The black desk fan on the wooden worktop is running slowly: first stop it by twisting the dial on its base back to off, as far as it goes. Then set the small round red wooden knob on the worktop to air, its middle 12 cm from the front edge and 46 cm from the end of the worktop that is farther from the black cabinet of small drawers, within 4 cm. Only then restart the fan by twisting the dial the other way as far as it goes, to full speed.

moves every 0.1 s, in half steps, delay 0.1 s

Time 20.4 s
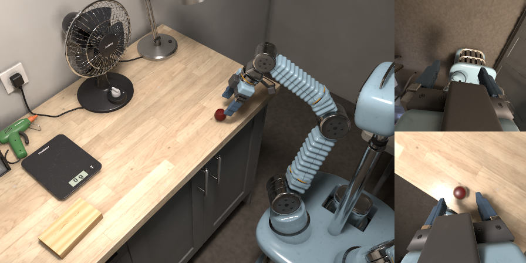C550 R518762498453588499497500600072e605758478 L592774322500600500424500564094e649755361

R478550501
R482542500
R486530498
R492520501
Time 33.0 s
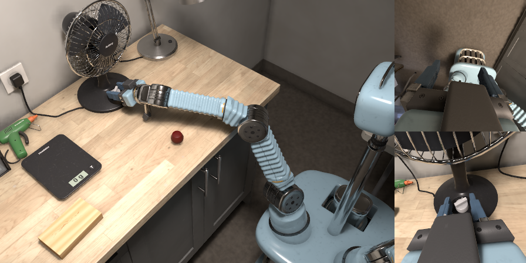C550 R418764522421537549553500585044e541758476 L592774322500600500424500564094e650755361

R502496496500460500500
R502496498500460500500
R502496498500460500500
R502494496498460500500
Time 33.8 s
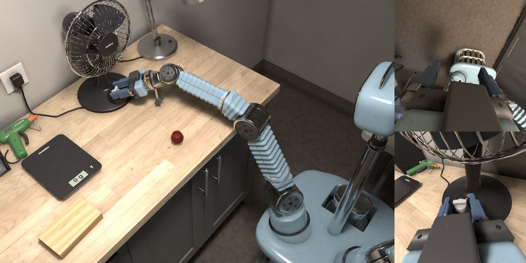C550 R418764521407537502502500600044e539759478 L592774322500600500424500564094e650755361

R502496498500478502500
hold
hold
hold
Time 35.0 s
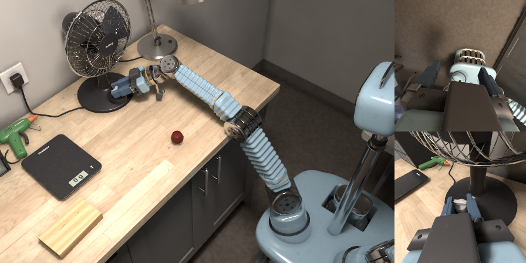C550 R418764520408537488487500599031e532763479 L592774322500600500424500564094e650755361

R502496502500522500500
R504496502500532500500
R504498502500536500500
R504498502500538500500
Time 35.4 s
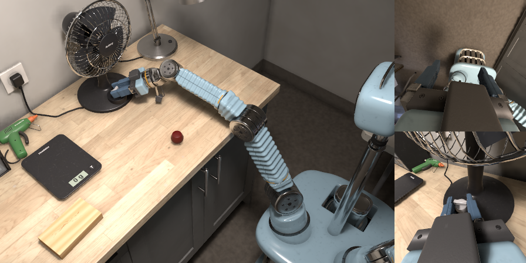C550 R418764520407537500500500600031e538760478 L592774322500600500424500564094e650755361

R504498502500538500500
R504498502500538500500
R504498501500538502500
R504498501500538502500
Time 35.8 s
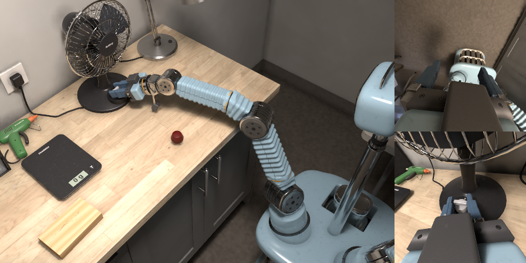C550 R418764521411538525527500596031e544757479 L592774322500600500424500564094e650755361

R504498501500538500500
R504498501500538500500
R504498501500538500500
R504498501500538500500
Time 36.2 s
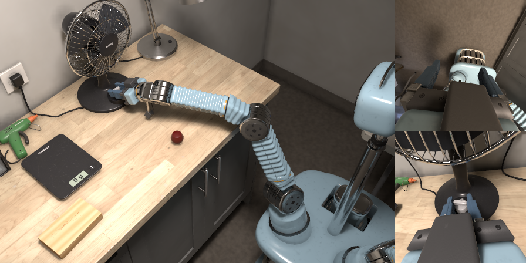C550 R418764522421537549553500585031e541758476 L592774322500600500424500564094e650755361

R504498501500538500500
R502498498500536500500
R502498498500532500500
R502498498500526500500
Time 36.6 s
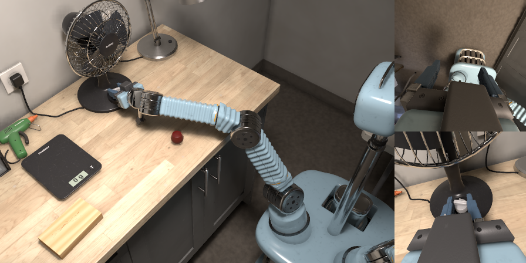C550 R419764523437537568574500568031e533760470 L592774322500600500424500564094e650755361

R502498498500520500500
R502498498500512500500
hold
hold
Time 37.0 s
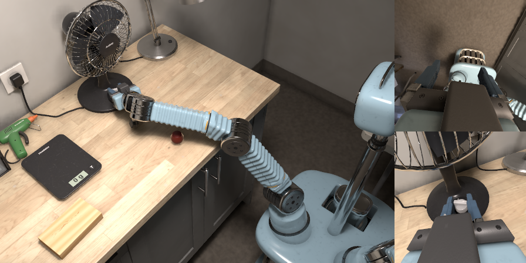C550 R419764523447537577582500557031e526764466 L592774322500600500424500564094e650755361

R500498498500502500500
R502496500500500500500
hold
hold
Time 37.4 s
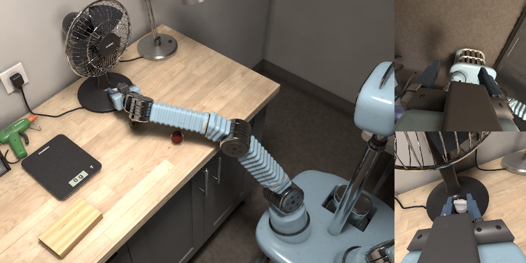C550 R419764523448537577583500556031e526764466 L592774322500600500424500564094e650755361

hold
hold
hold
hold
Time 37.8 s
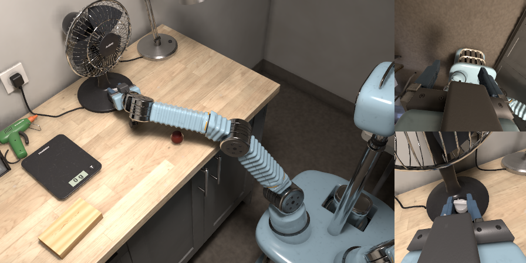C550 R419764523448537577583500556031e526764466 L592774322500600500424500564094e650755361

hold
hold
R502496500500500500521
hold
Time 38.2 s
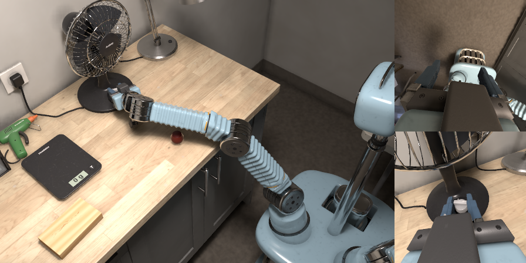C550 R419764523448537577583500556031e526764466 L592774322500600500424500564094e650755361

hold
hold
R509490493
R518476472500494500500
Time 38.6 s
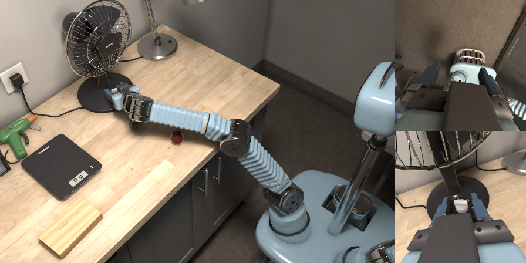C550 R419764523448537577583500556052e526764466 L592774322500600500424500564094e650755361

R528460453500490500500
R536450440500486500500
R538448440500484500500
R535452444500486500500
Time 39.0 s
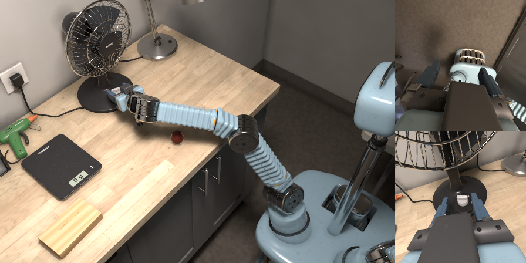C550 R424757515443537574579500561052e533760467 L592774322500600500424500564094e650755361

R530458453500488500500
R525464461500490500500
R520472472500492500500
hold
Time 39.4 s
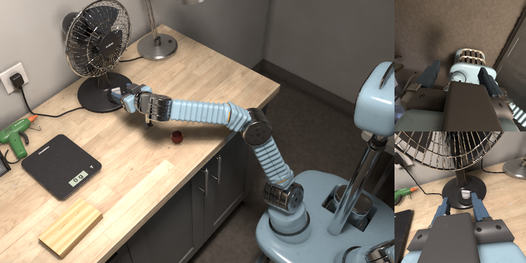C550 R430749505437537568573500568052e541757472 L592774322500600500424500564094e650755361

hold
hold
hold
hold
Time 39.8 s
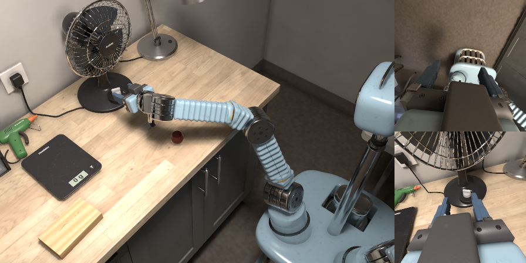C550 R431748503436537567572500569052e542757473 L592774322500600500424500564094e650755361

hold
hold
hold
hold
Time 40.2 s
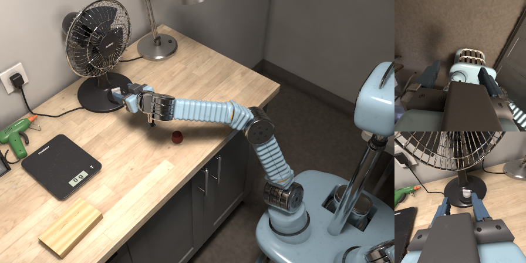C550 R431748503436537567572500569052e542757473 L592774322500600500424500564094e650755361

hold
hold
hold
hold
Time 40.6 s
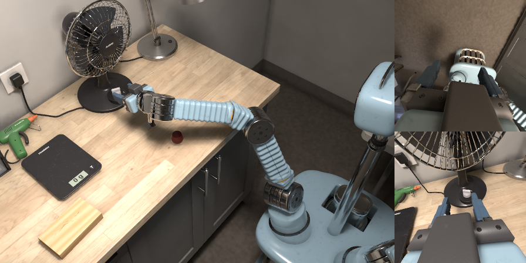C550 R431748503436537567572500569052e542757473 L592774322500600500424500564094e650755361

hold
hold
hold
hold
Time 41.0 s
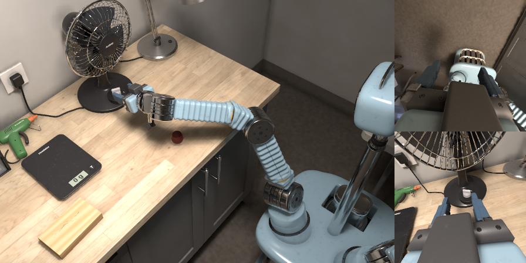C550 R431748503436537567572500569052e542757473 L592774322500600500424500564094e650755361

hold
hold
hold
hold
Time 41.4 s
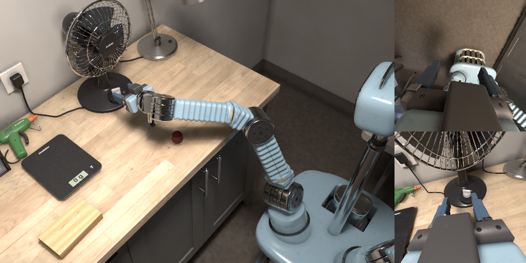C550 R431748503436537567572500569052e542757473 L592774322500600500424500564094e650755361

hold
hold
hold
hold
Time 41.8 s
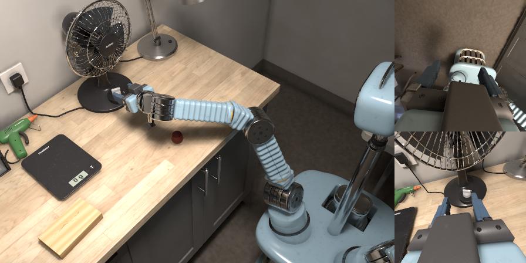C550 R431748503436537567572500569052e542757473 L592774322500600500424500564094e650755361

hold
hold
hold
hold
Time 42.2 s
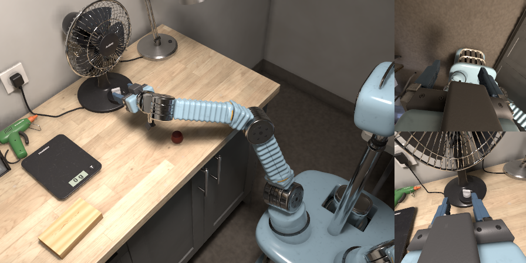C550 R431748503436537567572500569052e542757473 L592774322500600500424500564094e650755361

hold
hold
hold
hold
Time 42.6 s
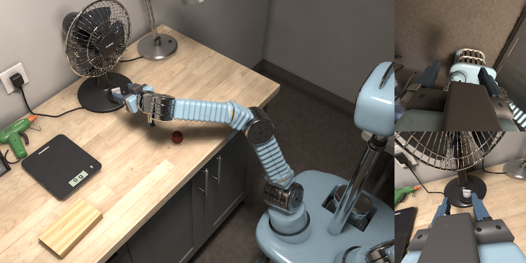C550 R431748503436537567572500569052e542757473 L592774322500600500424500564094e650755361

hold
hold
hold
hold
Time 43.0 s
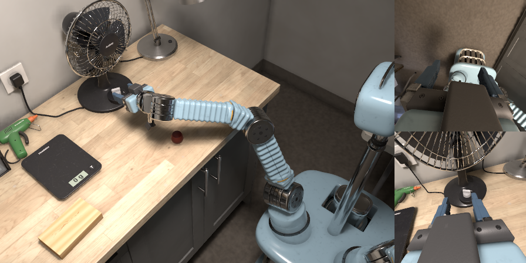C550 R431748503436537567572500569052e542757473 L592774322500600500424500564094e650755361

hold
hold
hold
hold
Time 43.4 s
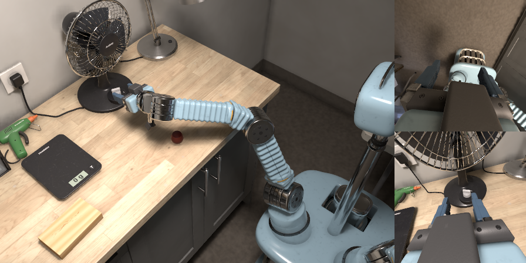C550 R431748503436537567572500569052e542757473 L592774322500600500424500564094e650755361

hold
hold
hold
hold
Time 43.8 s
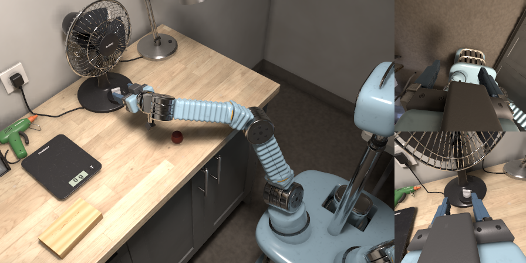C550 R431748503436537567572500569052e542757473 L592774322500600500424500564094e650755361

hold
hold
hold
hold
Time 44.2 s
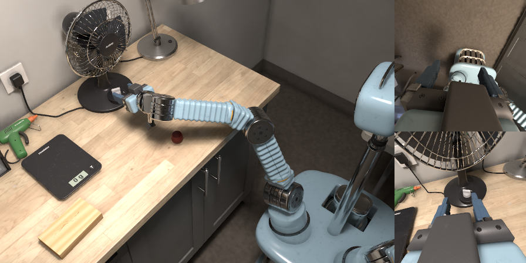C550 R431748503436537567572500569052e542757473 L592774322500600500424500564094e650755361

hold
hold
hold
hold
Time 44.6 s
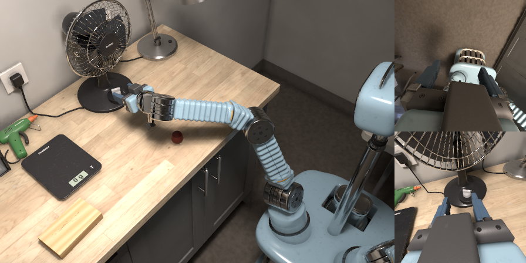C550 R431748503436537567572500569052e542757473 L592774322500600500424500564094e650755361

hold
hold
hold
hold
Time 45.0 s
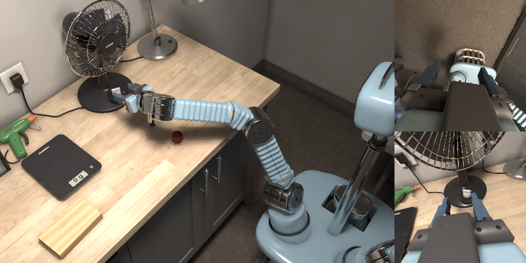C550 R431748503436537567572500569052e542757473 L592774322500600500424500564094e650755361

done
